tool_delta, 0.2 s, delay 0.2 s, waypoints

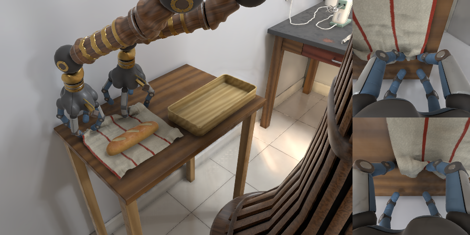R -213 650 959, -12 98 13, -99 -13 2, 115, tips 0 -69 178, 65 0 179, 0 65 180, -66 0 179. L -358 653 821, -12 98 13, -4 12 -99, 51, tips 0 35 179, 35 0 179, 0 -35 180, -35 0 179. Base. Camera 679, -2 61 79, 100 4 0

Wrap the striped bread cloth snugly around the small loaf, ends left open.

R496501495500500500501t500502501i502500500m500502499r499500500 L495501493500500500501t500501500i501500500m500500500r500500500 B500500500
